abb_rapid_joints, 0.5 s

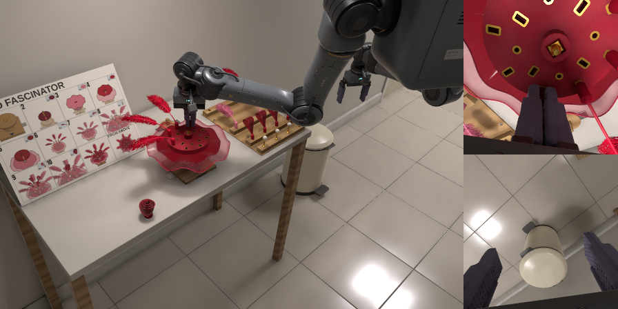R joints 16 -4 -15 74 5 -90 10, 509 -126 822, 0 0 -100, 0 100 0, 94. L joints 16 -3 73 107 -22 -110 -65, 277 580 941, 14 -4 -99, 23 97 -1, 6. Torso joints 539. Base. Camera -804 737 1703, 75 -21 -63, -23 -97 5
T_ROB_R: MoveAbsJ [15.5,-4.2,-14.5,73.5,5.0,-89.6,10.1], vmax, fine, tool0;
T_ROB_R: g_MoveTo 94.0;
T_ROB_L: MoveAbsJ [15.5,-2.9,73.2,107.2,-21.9,-110.1,-65.2], vmax, fine, tool0;
T_ROB_L: g_MoveTo 6.4;
Set_torso [538.9];
Set_base [0.0,0.0,0.0];

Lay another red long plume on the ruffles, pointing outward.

T_ROB_L: g_MoveTo 22.4;
Set_base [-0.1,0.0,0.0];
